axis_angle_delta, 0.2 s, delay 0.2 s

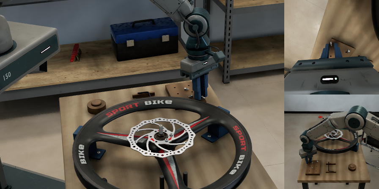R 708 148 30, 8 -4 -100, -42 -91 0, 16. Camera 1099 -1018 745, -39 77 -50, 90 42 -5

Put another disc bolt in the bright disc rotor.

position: 0.1 0.0 0.5; gripper: 0.0
